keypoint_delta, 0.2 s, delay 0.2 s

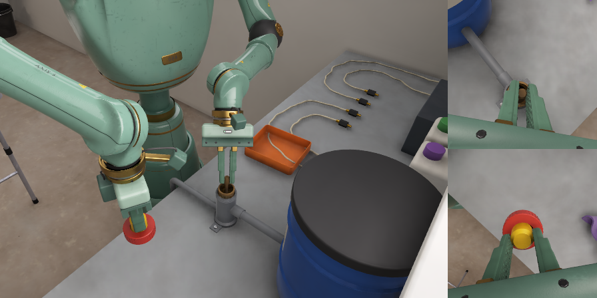R -153 511 391, -1 100 0, 40 0 -91, 29. L 13 565 545, 0 84 -54, -100 -1 -2, 11. Base. Camera 714, 1 66 75, 100 -1 0

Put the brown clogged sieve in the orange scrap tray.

R500500500504500491496500509 L509437516513502502490501502
